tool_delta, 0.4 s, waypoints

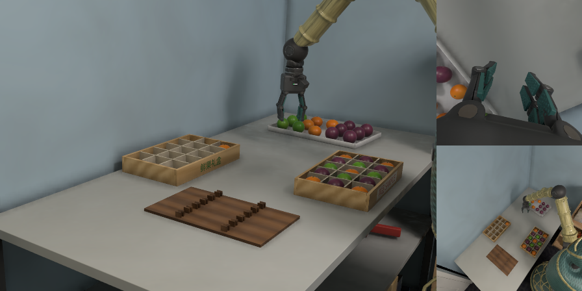R 272 424 1897, 0 100 0, -99 0 -12, 60. Base. Camera 1321, 1 28 96, 100 -3 0

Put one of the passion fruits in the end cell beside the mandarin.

R431371500501500549500 B500500500
